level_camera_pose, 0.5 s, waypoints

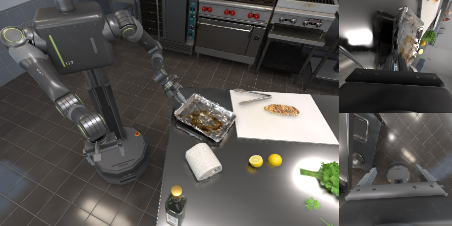R -260 688 394, 0 100 0, -94 0 -35, 110. L 75 778 802, 66 61 -44, 50 -80 -34, 15. Camera 834, -1 73 68, 100 1 0
R435672349500600500406500465110 L519695450566561456550420466015

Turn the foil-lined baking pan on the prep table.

L519700450567560456551420467032
